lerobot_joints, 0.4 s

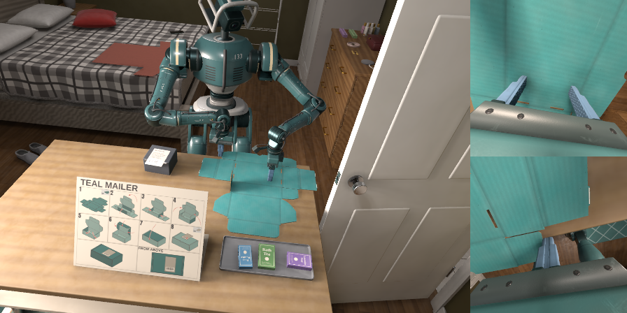R joints 57 18 -90 112 57 -93 102, 302 -11 12, 1 -2 -100, -17 -99 1, 0. L joints 50 44 -67 99 62 -88 -51, 440 215 15, 0 0 -100, -98 18 0, 84. Torso joints 428. Base. Camera 1552 -88 973, -78 9 -61, 7 100 7
{"right_j1.pos": 57.1, "right_j2.pos": 18.2, "right_j3.pos": -90.1, "right_j4.pos": 111.7, "right_j5.pos": 57.0, "right_j6.pos": -92.8, "right_j7.pos": 102.5, "right_grip.pos": 0, "left_j1.pos": 50.3, "left_j2.pos": 44.4, "left_j3.pos": -66.7, "left_j4.pos": 99.1, "left_j5.pos": 62.5, "left_j6.pos": -88.0, "left_j7.pos": -50.8, "left_grip.pos": 76, "t1.pos": 428.4, "forward.pos": 0.0, "left.pos": 0.0, "turn_left.pos": 0.0}

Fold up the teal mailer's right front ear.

{"right_j1.pos": 58.1, "right_j2.pos": 17.8, "right_j3.pos": -88.6, "right_j4.pos": 112.4, "right_j5.pos": 58.5, "right_j6.pos": -92.7, "right_j7.pos": 102.9, "right_grip.pos": 0, "left_j1.pos": 49.2, "left_j2.pos": 43.9, "left_j3.pos": -67.5, "left_j4.pos": 97.2, "left_j5.pos": 61.9, "left_j6.pos": -86.2, "left_j7.pos": -51.7, "left_grip.pos": 77, "t1.pos": 426.5, "forward.pos": 0.1, "left.pos": 0.1, "turn_left.pos": 0.0}
